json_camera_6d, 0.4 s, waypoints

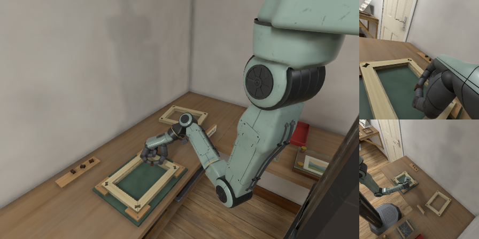R -131 208 888, -22 94 25, -97 -20 -12, 0, tips 22 42 129, 25 67 131, 8 53 78, -13 50 69. Base. Camera 720, 1 -84 -54
{"arm": {"position": [-0.131, 0.208, 0.888], "rotation": [0.060, 0.273, -0.960, -0.973, -0.200, -0.118], "gripper": 0.000, "thumb": [0.022, 0.042, 0.129], "index": [0.025, 0.067, 0.131], "middle": [0.008, 0.053, 0.078], "ring": [-0.013, 0.050, 0.069]}, "base": [0.000, 0.000, 0.000]}

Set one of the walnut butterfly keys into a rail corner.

{"arm": {"position": [-0.038, 0.213, 0.904], "rotation": [0.163, 0.230, -0.959, -0.964, -0.170, -0.205], "gripper": 0.000, "thumb": [0.022, 0.046, 0.127], "index": [0.025, 0.063, 0.129], "middle": [0.008, 0.053, 0.079], "ring": [-0.013, 0.051, 0.070]}, "base": [0.000, 0.000, -0.001]}
